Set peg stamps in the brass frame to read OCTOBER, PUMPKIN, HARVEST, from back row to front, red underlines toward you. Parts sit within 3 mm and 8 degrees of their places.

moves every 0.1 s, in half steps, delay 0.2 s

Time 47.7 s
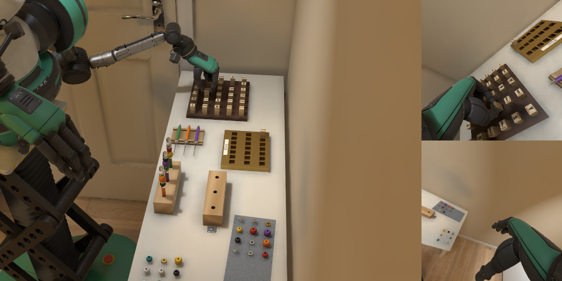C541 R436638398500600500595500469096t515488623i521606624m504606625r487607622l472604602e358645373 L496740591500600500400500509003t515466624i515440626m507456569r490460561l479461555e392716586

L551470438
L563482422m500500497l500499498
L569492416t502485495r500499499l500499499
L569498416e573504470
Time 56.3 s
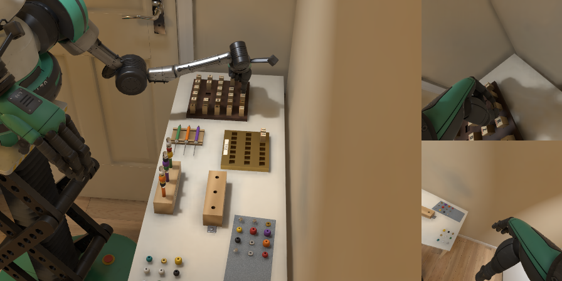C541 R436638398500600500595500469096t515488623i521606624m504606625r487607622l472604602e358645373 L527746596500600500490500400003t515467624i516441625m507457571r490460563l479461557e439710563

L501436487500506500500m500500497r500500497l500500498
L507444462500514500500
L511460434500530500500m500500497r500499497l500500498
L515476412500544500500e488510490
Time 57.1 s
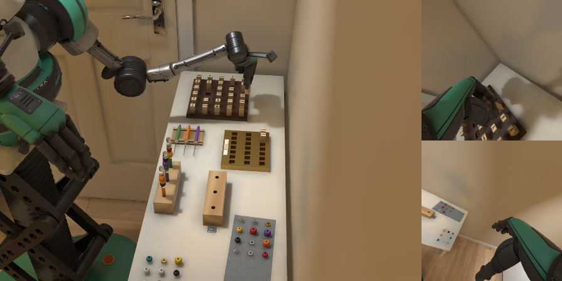C541 R436638398500600500595500469096t515488623i521606624m504606625r487607622l472604602e358645373 L530731577500600500457500410003t515466624i516441626m507456565r490459557l479460552e437712561

L512500439499564502500
L511498441498564499500r499499499l500499500
L511498438498564499500
L512500436498564499500
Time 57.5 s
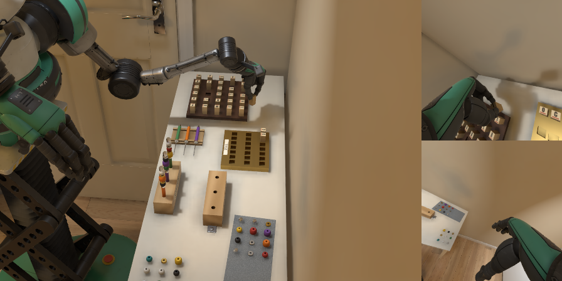C541 R436638398500600500595500469096t515488623i521606624m504606625r487607622l472604602e358645373 L533731564499600501421500438003t515466624i516441626m507455563r490458556l478459551e434713563

L514500429500564500500
L516504415500562500500
L516508411498556499500
L517516414497544501500
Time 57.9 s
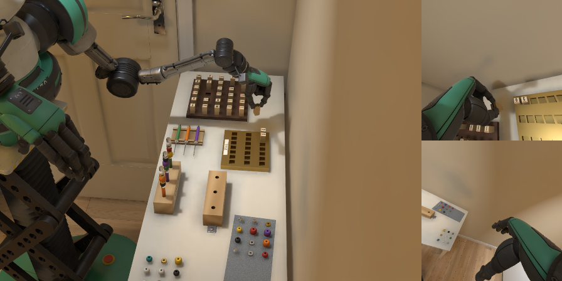C541 R436638398500600500595500469096t515488623i521606624m504606625r487607622l472604602e358645373 L535731549500600501402500479003t515466624i516441626m507455563r490458556l478458551e434713564

L512522432497530501500
L507524459498516499500
L502520485498508499500
L500510496
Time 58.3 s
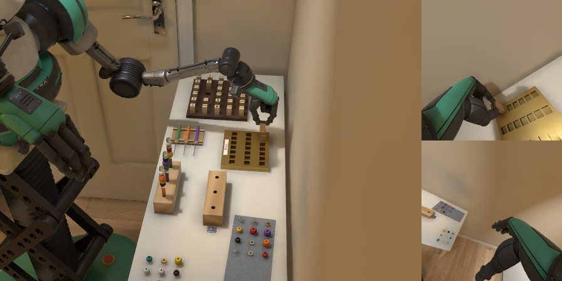C541 R436638398500600500595500469096t515488623i521606624m504606625r487607622l472604602e358645373 L538735534500600500400500507003t515466624i516441626m507455563r490458556l478458551e437712561

hold
hold
hold
L502508501500498500500
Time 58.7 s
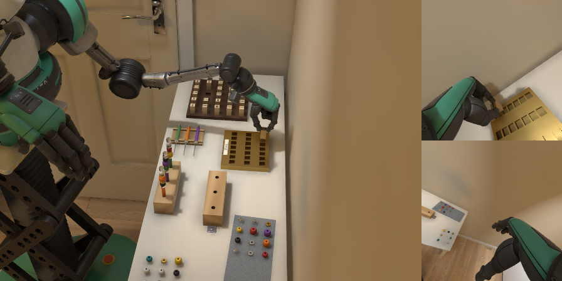C541 R436638398500600500595500469096t515488623i521606624m504606625r487607622l472604602e358645373 L538737532500600500400500510003t515466624i516441626m507455563r490458556l478458551e437712561

L501518503500496500500
L501526503
L500528500
L500524500
L500522500
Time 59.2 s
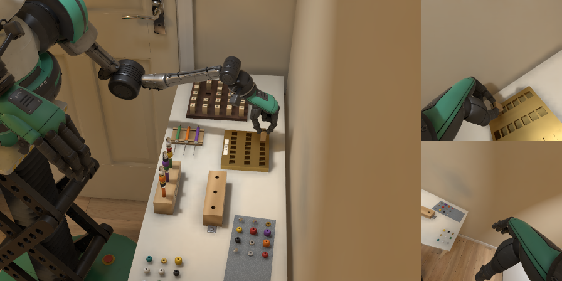C541 R436638398500600500595500469096t515488623i521606624m504606625r487607622l472604602e358645373 L538741533500600500400500508003t515466624i516441626m507455563r490458556l478458551e436713561

L500516500
L500512500
L500508500
hold
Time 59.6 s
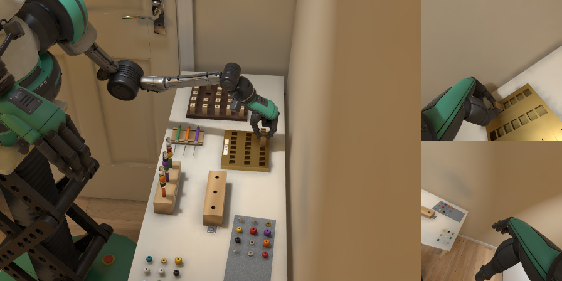C541 R436638398500600500595500469096t515488623i521606624m504606625r487607622l472604602e358645373 L538745533500600500400500508003t515466624i516441626m507455563r490458556l478458551e435713561

hold
hold
L500502500t501493498i501507498
L500504500t499500500i500501500
L500506500t500501500i500499500
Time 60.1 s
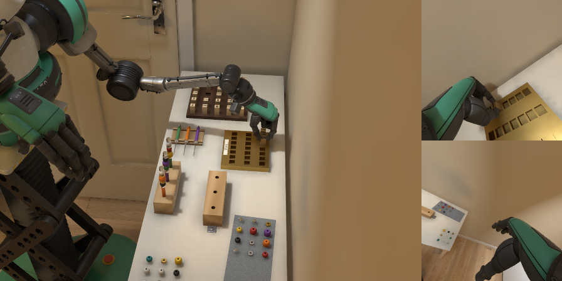C541 R436638398500600500595500469096t515488623i521606624m504606625r487607622l472604602e358645373 L538746533500600500400500508004t515466624i516441626m507455563r490458556l478458551e435714561

L500506500t500501500i500498500
Lt501502500i500498500
Lt500502500i499497500
Lt500504500i499496500m500500502r500500503l501502502
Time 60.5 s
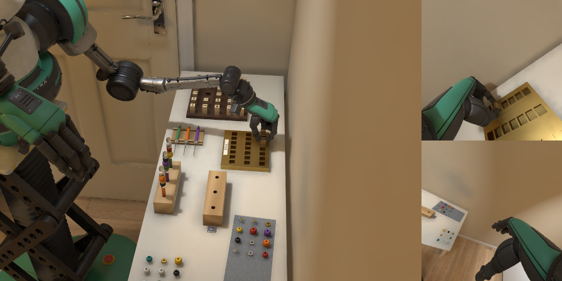C541 R436638398500600500595500469096t515488623i521606624m504606625r487607622l472604602e358645373 L539747533500600500400500508007t515469625i516438626m507455563r490458556l478458551e434714560

L500496500m500501507r500501504l501502503
L500482500m499500505r500502507l501502506
L497464505m499500503
L486450522m499500502r500500504l500501503
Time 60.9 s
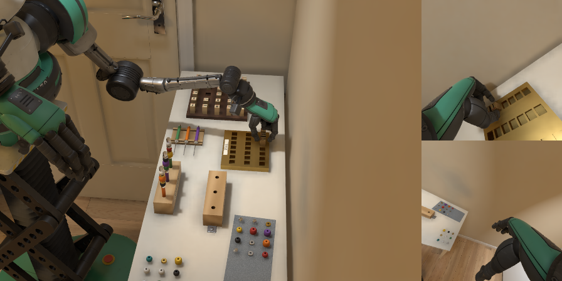C541 R436638398500600500595500469096t515488623i521606624m504606625r487607622l472604602e358645373 L538746533500600500400500508012t515472625i515434626m507456568r490459560l479460555e435714560

L473446547m500499503r500500502l500500502
L456458581m500500502r500500502l500500502
L443472606m500500502r500500502
L435488618m500500502
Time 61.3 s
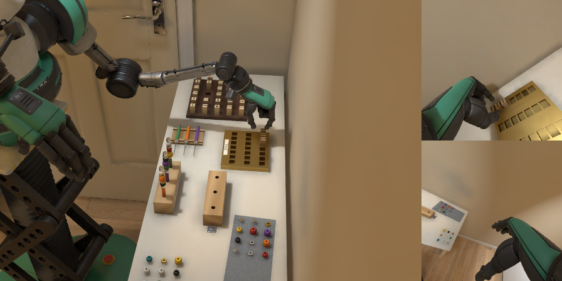C541 R436638398500600500595500469096t515488623i521606624m504606625r487607622l472604602e358645373 L534736541500600500400500508013t515472625i515434626m506456571r490460564l478461558e432714567

L434494619502502501500m500500502r500500501
L434498619m500500502
L434498619
L434498619m500500501
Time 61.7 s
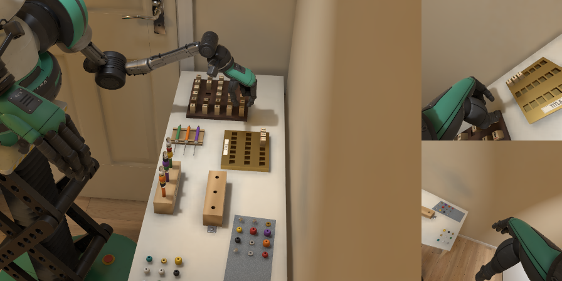C541 R436638398500600500595500469096t515488623i521606624m504606625r487607622l472604602e358645373 L520734566500600500400500508013t515472625i515434626m506456573r490460566l478461559e418715580

L434500619500502500500m500500501
L435504618
L437510614
L444518600
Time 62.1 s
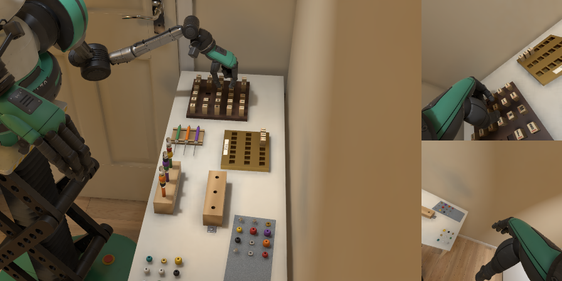C541 R436638398500600500595500469096t515488623i521606624m504606625r487607622l472604602e358645373 L507735590501600500400501509013t515472625i515434626m506456574r490460566l478461559e403714589

L455526578
L474530550502500501500
L487528525
L496516507
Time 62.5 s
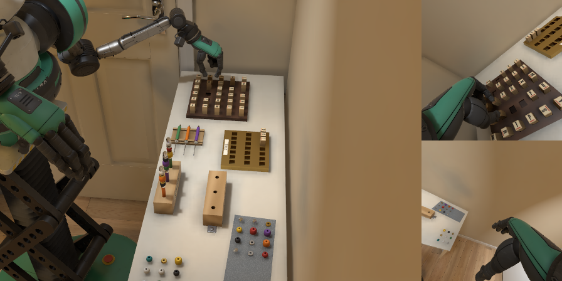C541 R436638398500600500595500469096t515488623i521606624m504606625r487607622l472604602e358645373 L498740607500600500400500509013t515472625i515434626m506456574r490460566l478461559e395713591

hold
hold
L500500500
hold
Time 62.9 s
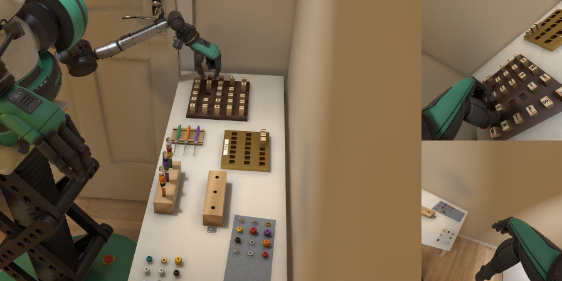C541 R436638398500600500595500469096t515488623i521606624m504606625r487607622l472604602e358645373 L497742607500600500400500509013t515472625i515434626m506456574r490460566l478461559e395713591

hold
hold
L500500500
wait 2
L500508500
L500518500
L500522500
L502520501
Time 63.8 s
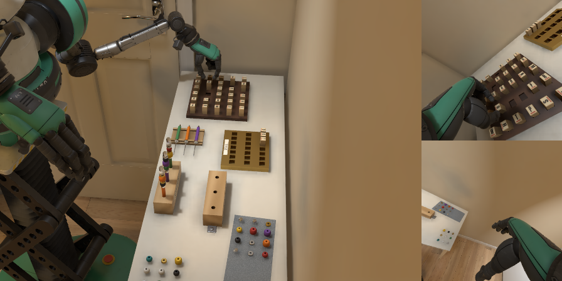C541 R436638398500600500595500469096t515488623i521606624m504606625r487607622l472604602e358645373 L497744607500600500400500509013t515472625i515434626m506456574r490460566l478461559e394713591

L500516500
L500514500
L500508500
L500504500
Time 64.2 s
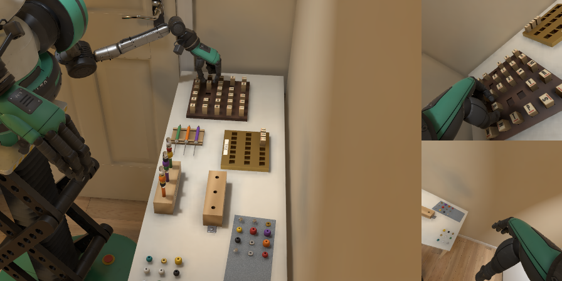C541 R436638398500600500595500469096t515488623i521606624m504606625r487607622l472604602e358645373 L497747608500600500400500509013t515472625i515434626m506456574r490460566l478461559e394714590

L500502500
hold
hold
hold
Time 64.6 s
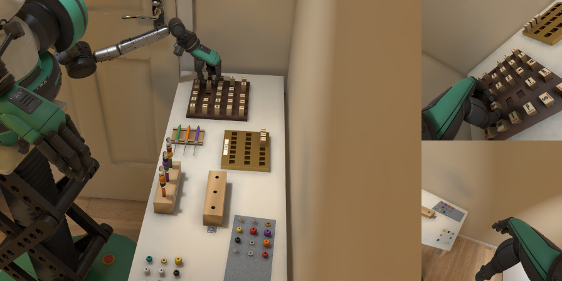C541 R436638398500600500595500469096t515488623i521606624m504606625r487607622l472604602e358645373 L497748608500600500400500509013t515472625i515434626m506456574r490460566l478461559e394714590

Lt500494500i501507500
hold
Li501508500
Lt500495500i501508500
Lt501495499i501507498
Lt502489496i502511495m500500497r500500497l501500498
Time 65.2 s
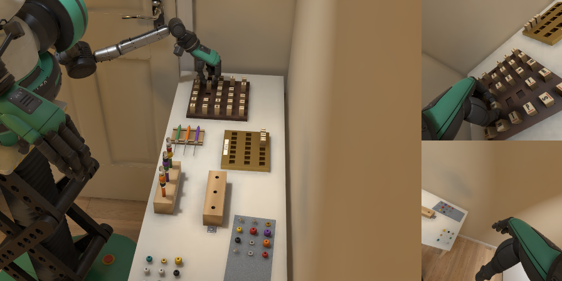C541 R436638398500600500595500469096t515488623i521606624m504606625r487607622l472604602e358645373 L497748608500600500400500509005t515468625i516440627m506456574r490460566l478461559e394714590

Lt502484494i503515493
Lm500500497r500500497l501499497
L500494500t501484495i502515495m500500497r500500497
L500486500t502485496m500500497l501500498
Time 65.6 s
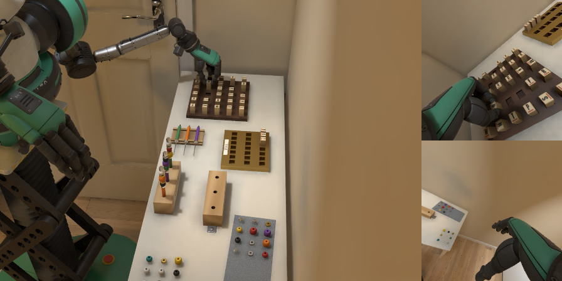C541 R436638398500600500595500469096t515488623i521606624m504606625r487607622l472604602e358645373 L497748608500600500400500509003t515467624i516441626m506456572r490460564l479461557e394714590

L500470500m500500497r500500497l500500498
L500450500
L506442499500490500500t502485495m500500497r500499497l500500498
L515446498500474500500
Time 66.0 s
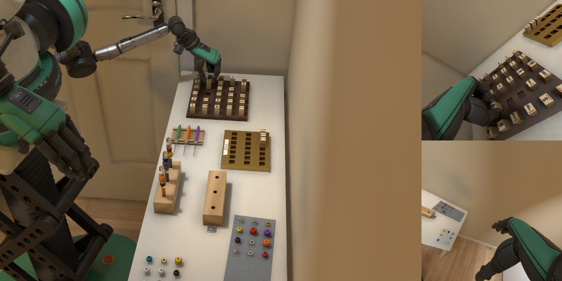C541 R436638398500600500595500469096t515488623i521606624m504606625r487607622l472604602e358645373 L497744608500600500400500509003t515467624i516441626m506456568r490460561l479460555e395713591

L525464497500456500500m500500497r500499497l500499498
L530478498500444500500
L528490497500440500500i503516494m500500497r500499498l500499498
L525496497500438500500
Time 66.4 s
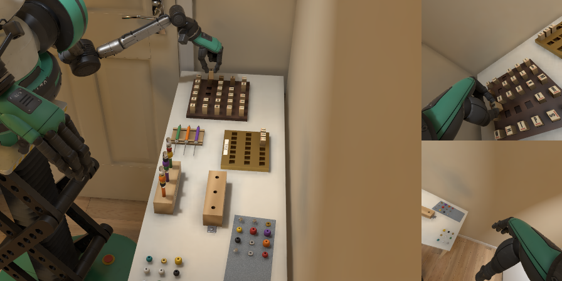C541 R436638398500600500595500469096t515488623i521606624m504606625r487607622l472604602e358645373 L501735607500600500401500487003t515467624i516441626m507456565r490459558l478460553e400714590

L523498498500438500500
L520500498500438500500
L520500498500438500500
L520500498500436500500
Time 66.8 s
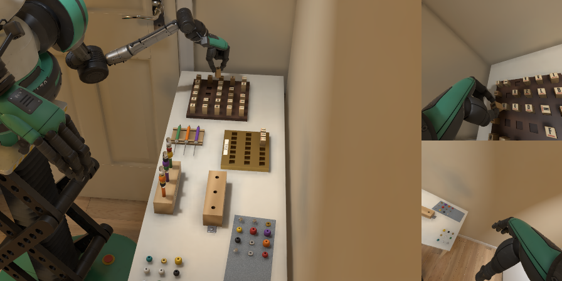C541 R436638398500600500595500469096t515488623i521606624m504606625r487607622l472604602e358645373 L506734607500600500415500447003t515467624i516441626m507456563r490458556l478459551e408717583

L522502499500436500500
L523502498500438500500
L527504498500438500500
L532508499500438500500
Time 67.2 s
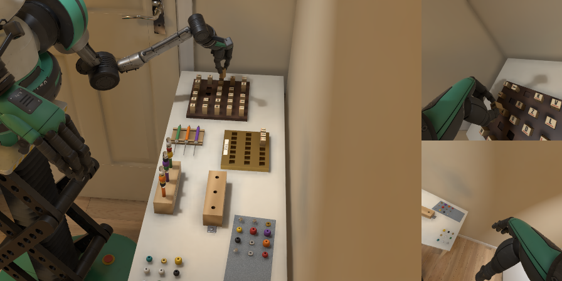C541 R436638398500600500595500469096t515488623i521606624m504606625r487607622l472604602e358645373 L510734606500600500447500415003t515467624i516441626m507456563r490458556l478459551e419717576

L530512498500446500500
L524516496502462501500
L513514499502478501500
L504508500
